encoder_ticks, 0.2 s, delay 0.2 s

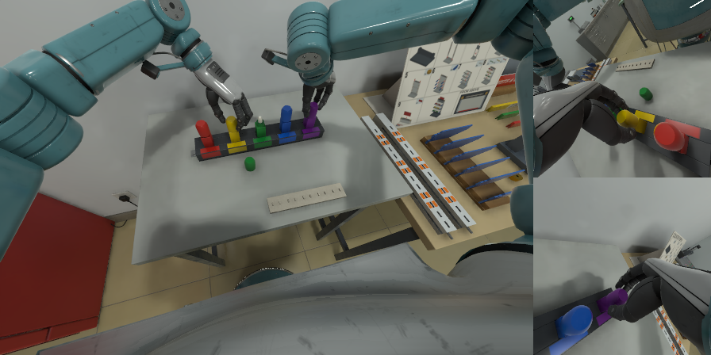R joints 123 36 -113 108 72 -97 128, 553 -241 92, 0 0 -100, 52 -85 0, 33, tips 15 23 125, 24 71 125, 6 71 126. L joints 102 4 -84 49 120 -88 -81, 556 -15 93, 1 2 -100, 59 81 2, 34, tips 15 -22 124, 24 -71 126, 6 -71 125. Torso joints 189. Base. Camera 186 -17 423, 48 -12 -87, -25 -97 0
3443,2459,759,3275,2865,946,3502,33,15,23,125,24,71,125,6,71,126,3206,2092,1094,2601,3414,1051,1124,34,15,-22,124,24,-71,126,6,-71,125,189,0,0,2048

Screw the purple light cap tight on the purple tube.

3476,2651,732,3408,2727,1257,3007,34,15,22,125,24,72,125,6,71,126,3259,2282,991,2990,3263,1427,1768,35,15,-23,124,24,-71,126,6,-72,125,188,0,0,2048
